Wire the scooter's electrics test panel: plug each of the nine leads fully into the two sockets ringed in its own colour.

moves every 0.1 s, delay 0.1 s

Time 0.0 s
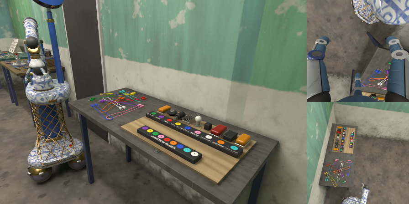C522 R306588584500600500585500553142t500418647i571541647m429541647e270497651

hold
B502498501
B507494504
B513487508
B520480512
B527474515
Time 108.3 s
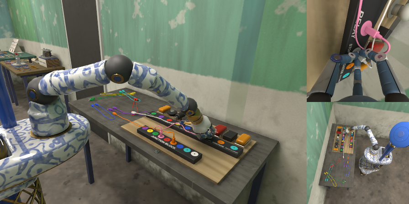C522 R569624466551576540565436540004t500495644i512505646m489505646e473532416

R501511501499500502500t500513492
R501508500499500502500i476488484m524487484
R500504500t500514491i475487483m524487482
R500501501
R500500501
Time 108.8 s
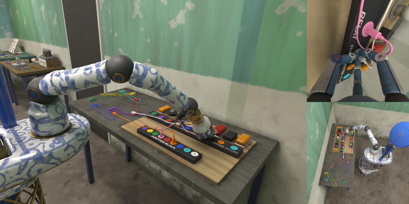C522 R569624466549578539566437541004t500495643i512505645m489505646e474532418

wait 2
Rt500511493i477489485m522489485
Rt500501498i488495493m511495493
Rt500490502i501503499m498502499
Rt500486503i505506501m494505501
Rt500485503i506506501m494506501
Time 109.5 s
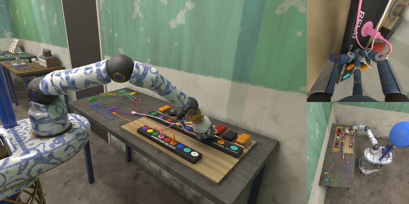C522 R569624466549578539567438541008t500492643i513505645m487505645e474532418

Rt500485504i505506502m494506502
Rt500484505i503502501m497502501
Rt500484505i500500501m499500500
Rt500483506m501499500
R499503499t500482506i499499500
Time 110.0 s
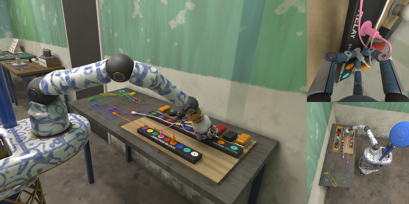C522 R569624466549578539566437541021t500486643i517510647m482510647e474532418

Rt500481507
R498503499t500481507
R498502499t500480507
R499502500t500480507
R498499499t500480506
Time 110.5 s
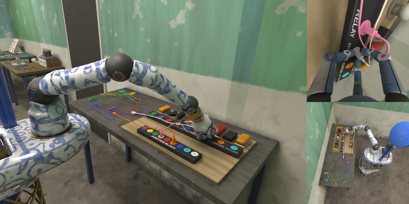C522 R569623466550578539566437541022t500483645i517510647m483510647e473531418

R496493498t500480505
R494486496
R493478495t500487503
R491469496501501503500t500498501
R486461498503503508500t500513498
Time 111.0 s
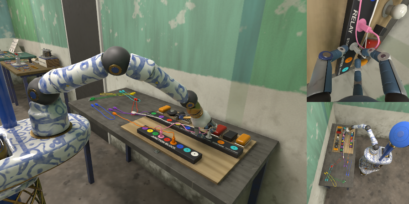C522 R567615464549578538567438541035t500463651i517510647m483510647e471526417

R480460504504505512500t500516496
R473464513505507514500t500513496
R468471521505508516500
R465480527504509517500e488478515
R465487531504509517500e490483517
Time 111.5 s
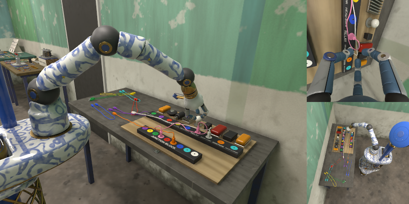C522 R553597470535585540584453528024t500479647i517510647m483510647e463510421

R464492534504509517500
R464496535503509517500
R465499535502509517500
R466501535502509517500
R466501535502509517500
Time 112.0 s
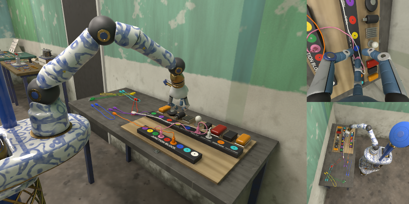C522 R533595488515590540597480510024t500480647i517510647m483510647e458502431

R466501536502509517500
R466502535501509517500
R466503535500509516500
R466502536500509516500
R466502535499510517500
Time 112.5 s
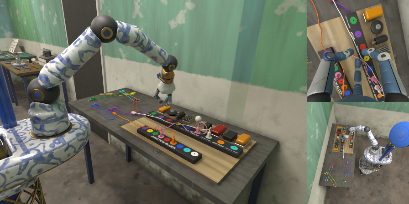C522 R512596508492591541599513491024t500480647i517510647m483510647e457501444

R466503535499510517500
R466505535498509516500
R466507535498508516500e504509517
R466510534498509516500
R467513533497509517500
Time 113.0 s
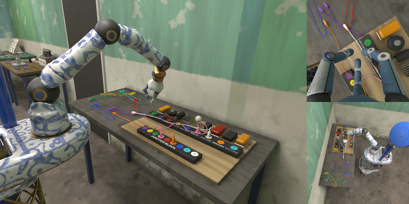C522 R495599525474588540589538475024t500480647i517510647m483510647e457504452

R468517532496509517500
R470523530496508516500
R475529524496508515500
R481533518496507514500
R487531511497506511500
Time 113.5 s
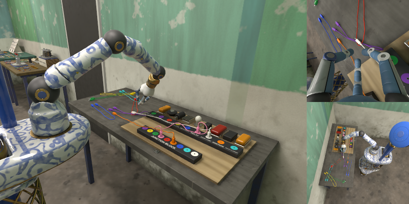C522 R479610540455581538569559458024t500480647i517510647m483510647e461514464

R491527507498504507500
R494518504499502503500
R498509502
hold
hold
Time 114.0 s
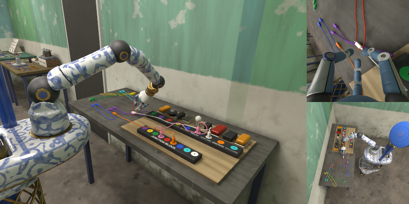C522 R476620543450577538561563453024t500480647i517510647m483510647e465524469

hold
R495504504499499499500
R491508509499498498500
R489510511498497498500
R489510510498497497500
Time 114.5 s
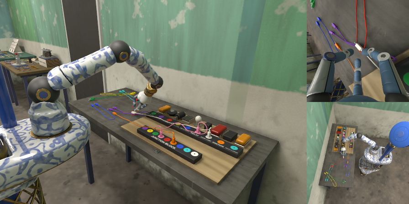C522 R473623545450579537563562454024t500480647i517510647m483510647e464525470

R489511510498498497500
R490510509498498498500
R494509506
R497507502500499499500
R499505501
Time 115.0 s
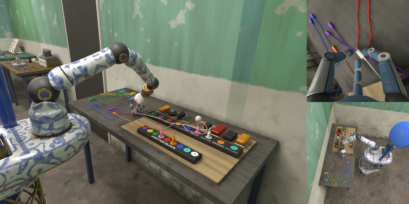C522 R469628549452581532567558454024t500480647i517510647m483510647e462527476

R498503501
hold
hold
hold
hold
